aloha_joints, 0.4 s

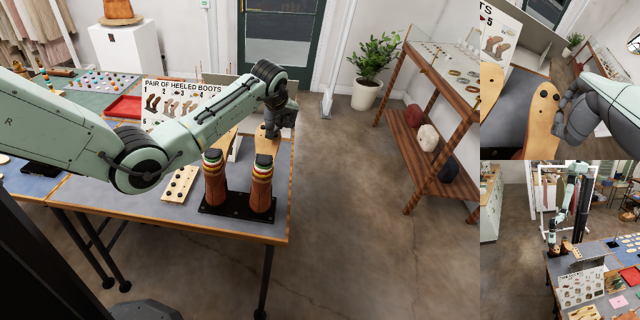R joints -62 32 74 10 -72 -16, 359 638 236, 0 -2 -100, 21 98 -2, 4, tips 22 38 129, 24 69 131, 8 53 76, -13 52 68. Torso joints 800. Base. Camera 500 -42 714, -27 71 -65, 93 36 1
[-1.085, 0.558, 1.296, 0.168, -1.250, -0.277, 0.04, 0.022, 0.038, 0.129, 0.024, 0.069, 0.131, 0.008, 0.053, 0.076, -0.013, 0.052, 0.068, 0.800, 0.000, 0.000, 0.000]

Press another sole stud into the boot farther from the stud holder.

[-1.085, 0.557, 1.280, 0.169, -1.234, -0.280, 0.00, 0.023, 0.047, 0.125, 0.026, 0.061, 0.127, 0.008, 0.054, 0.076, -0.013, 0.052, 0.068, 0.800, 0.000, 0.000, 0.000]
